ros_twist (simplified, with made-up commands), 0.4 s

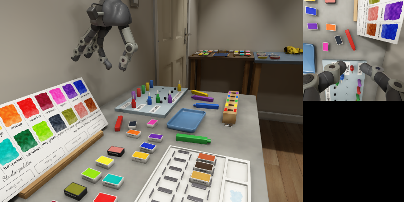R 619 -226 203, 3 -4 -100, 94 -33 4, 27, tips 0 -26 176, 30 124 157, 0 24 178, -30 124 157. Base. Camera 465 394 302, 7 -94 -34, -100 -6 -4

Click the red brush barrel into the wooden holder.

twist: {linear: {x: 0.001, y: -0.005, z: -0.041}, angular: {x: -0.01, y: 0.02, z: -1.68}}
gripper: {position: 0.027}
thumb: {thumb_x: 0.000, thumb_y: 0.000, thumb_z: 0.000}
index: {index_x: 0.000, index_y: 0.000, index_z: 0.000}
middle: {middle_x: 0.000, middle_y: 0.000, middle_z: 0.000}
ring: {ring_x: 0.000, ring_y: 0.000, ring_z: 0.000}
cmd_vel: {linear: {x: 0.000, y: 0.000}, angular: {z: 0.000}}
